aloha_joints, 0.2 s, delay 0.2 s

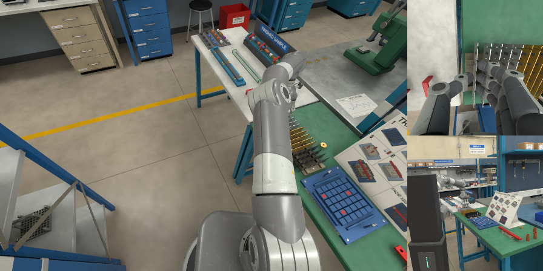R joints -6 74 -49 48 13 94 97, 745 -179 57, -15 -7 -99, -89 -44 16, 5, tips 0 -15 176, 30 13 178, 0 13 178, -30 13 178. Torso joints 816. Base. Camera 12 163 816, 58 5 -81, 9 -100 0
[-0.098, 1.299, -0.849, 0.842, 0.231, 1.636, 1.700, 0.03, 0.000, -0.015, 0.176, 0.030, 0.013, 0.178, 0.000, 0.013, 0.178, -0.030, 0.013, 0.178, 0.816, 0.000, 0.000, 0.000]

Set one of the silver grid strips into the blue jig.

[-0.095, 1.306, -0.847, 0.834, 0.233, 1.633, 1.704, 0.03, 0.000, -0.015, 0.175, 0.030, 0.013, 0.178, 0.000, 0.012, 0.177, -0.030, 0.013, 0.178, 0.816, 0.000, 0.000, 0.000]
